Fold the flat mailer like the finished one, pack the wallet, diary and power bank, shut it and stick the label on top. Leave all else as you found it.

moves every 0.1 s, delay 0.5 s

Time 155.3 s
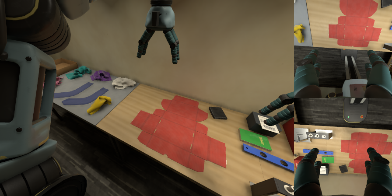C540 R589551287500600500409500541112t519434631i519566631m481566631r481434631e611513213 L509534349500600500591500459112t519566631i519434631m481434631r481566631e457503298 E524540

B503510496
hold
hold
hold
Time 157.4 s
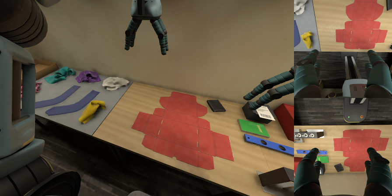C545 R581550299500600500404500529112t519434631i519566631m481566631r481434631e609512230 L494532349500600500596500471112t519566631i519434631m481434631r481566631e446502295 E517545

hold
hold
hold
hold
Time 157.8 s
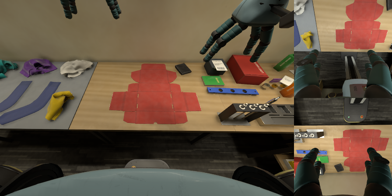C555 R558547322500600500400500500112t519434631i519566631m481566631r481434631e605508264 L460529345500600500600500500112t519566631i519434631m481434631r481566631e429498279 E500556

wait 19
L503501499501501498500
L509503501501503494500
L517506503502506488500e495503502
L526508504503508481500e491503502
L535507505504509475500e488504501
L545504505505510468500e484505501
L552498505507509462500e481507501
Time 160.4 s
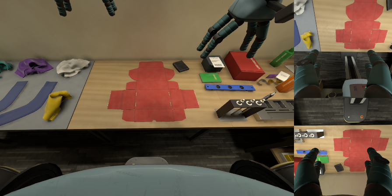C556 R557546323500600500400500499112t519434631i519566631m481566631r481434631e604508265 L459529345500600500600500501112t519566631i519434631m481434631r481566631e429498278 E499556

L557489505508506456500e477509500
L558477505508502451500e474511500
L554464507507497447500e471512499
L544454511506490444500e469513498
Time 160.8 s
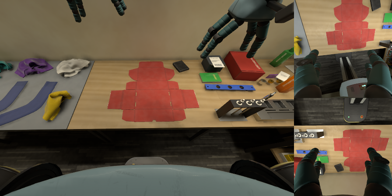C556 R557546323500600500400500499112t519434631i519566631m481566631r481434631e604508265 L469531347522597502597478491112t519566631i519434631m481434631r481566631e425499279 E499556

L529446518503482443500e467516497
L510446527498473444500e465519495
L489453535491465448500e465521495
L473467540485460455500e467521494
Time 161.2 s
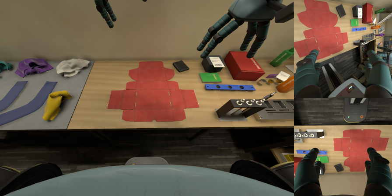C556 R557546323500600500400500499112t519434631i519566631m481566631r481434631e604508265 L487528349561579506579441482112t519566631i519434631m481434631r481566631e419501278 E499556

L463482539479457463500e472520494
L459495533475457470500e476518495
L455507524472457476500e479517495
L454512513471458479500e483515497
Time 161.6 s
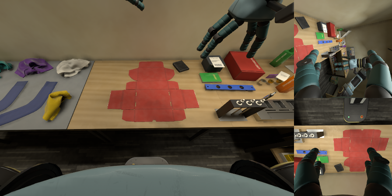C556 R557546323500600500400500499112t519434631i519566631m481566631r481434631e604508265 L500511355594527522530406488112t519566631i519434631m481434631r481566631e409506277 E499556

L461496504478460478500e492513504
L469476497489460478500e505506511
L473478491492459488500e515495512
L472501484487459501500e520485507
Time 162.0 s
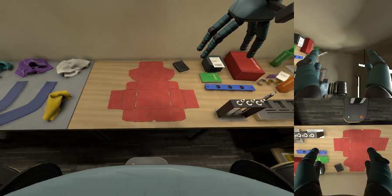C556 R557546323500600500400500499112t519434631i519566631m481566631r481434631e605508265 L490502369578495562484402512112t519566631i519434631m481434631r481566631e400512275 E499556

L468532475476460511500e521481503
L464575479460466506500e516491507
L465618489445474488500e507510515
L472647496438479469500e498528522
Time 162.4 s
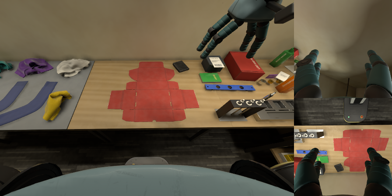C556 R557547323500600500400500499112t519434631i519566631m481566631r481434631e605508265 L476502373541500591452415521112t519566631i519434631m481434631r481566631e396516275 E499556

L482649492439479458500e492538522
L491634481444477457500e491540519
L498611471450475461500e491538515
L503589467455475466500e492535511
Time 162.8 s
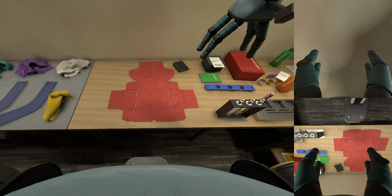C556 R557546323500600500400500499112t519434631i519566631m481566631r481434631e604508265 L465509368497523597447417517112t519566631i519434631m481434631r481566631e401512277 E499556

L505570468461476471500e493531508
L506555472466479476500e495526506
L505542477473482481500e496521504
L504530482479486486500
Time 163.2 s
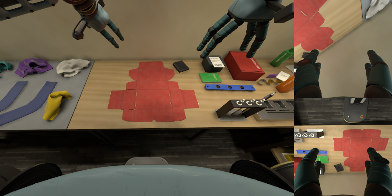C556 R557547323500600500400500499112t519434631i519566631m481566631r481434631e604508265 L458559364499581558415469542112t519566631i519434631m481434631r481566631e399523283 E499556

L503519487486491491500
L501509492492495495500
hold
L500500498499499499500
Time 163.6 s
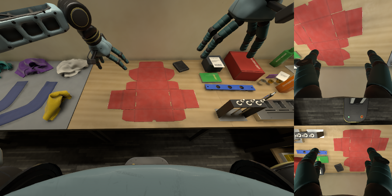C556 R557546323500600500400500499112t519434631i519566631m481566631r481434631e605508265 L459587353522596517403519518112t519566631i519434631m481434631r481566631e396533286 E499556

hold
hold
hold
hold
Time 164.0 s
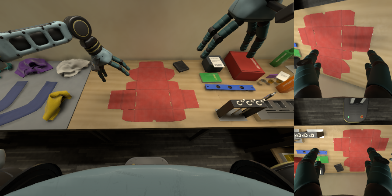C556 R557546323500600500400500499112t519434631i519566631m481566631r481434631e605508265 L461595348533594501406533500112t519566631i519434631m481434631r481566631e395538287 E499556

L500499498
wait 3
R501513509499498504500t500511500i500490500m500490500r500510500e505512510 L496504498t500489500i500511500m500511500r500489500
R502528519499497508500t500512500i500488500m500488500r500512500e508521517 L491509498t500488500i500512500m500512500r500488500
R504540527498497511500t500511500i500489500m500489500r500511500 L488513497t500489500i500511500m500511500r500489500
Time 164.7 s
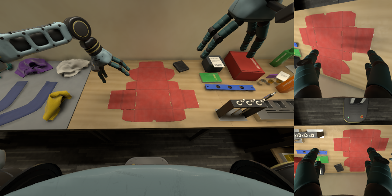C556 R557546323500600500400500499112t519434631i519566631m481566631r481434631e604508265 L461595348534594501406534498112t519566631i519434631m481434631r481566631e395538287 E499556

R505544528498497511500t500510499i500490499m500490499r500510499 L487515498t500489499i500510499m500510499r500490499
R506545525499498511500t500511499i500489500m500489500r500511500 L487515497t500489499i500511500m500511500r500489500
R507546522500498511500t500511494i500489496m500489496r500511496 L487514496t500489494i500511496m500511496r500489496
R509546520500499510500t500513487i500489490m500489490r500511490 L487514495t500486486i500512489m500512489r500488489
R511547518500500509500t500516483i500485485m500485485r500515485 L487514494t500484483i500515484m500515484r500485484
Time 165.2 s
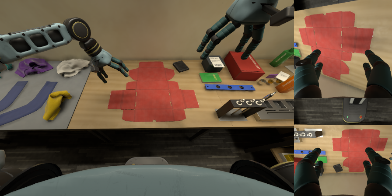C556 R557550326496600499400496497100t519443632i519559632m481559632r481441632e606511268 L460596348534594501406534498100t519558632i519441632m481441632r481559632e395539286 E499556

R513548516501500508500t500513486i500485484m500485484r500515484 L487515495t500487486i500515484m500515484r500485484
R514548514501501507500t500505494i500488487m500488487r500512487 L487514495t500496496i500509492m500509492r500491492
R516548511501501506500t500503496i500495494m500495494r500505494 L488514495t500496499i500509497m500509497r500491497
R517548509501502505500t500502498i500497496m500497496r500503496 L488514494t500498497i500503496m500503496r500497496
